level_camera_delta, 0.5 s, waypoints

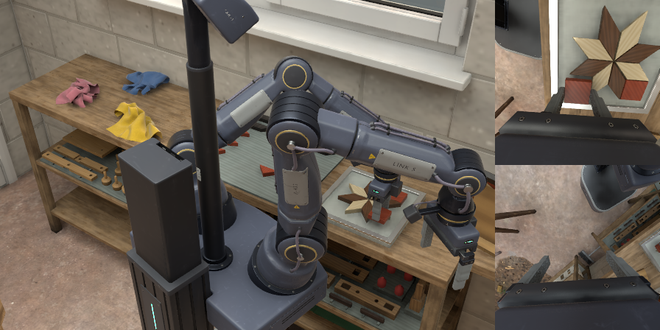R 366 872 835, -1 100 0, -29 0 96, 110. L 346 1108 1261, -1 100 0, 58 0 82, 49. Base. Camera 1174, -2 60 80, 100 3 0

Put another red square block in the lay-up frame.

R500500500 L500501501500500500493 B500500500
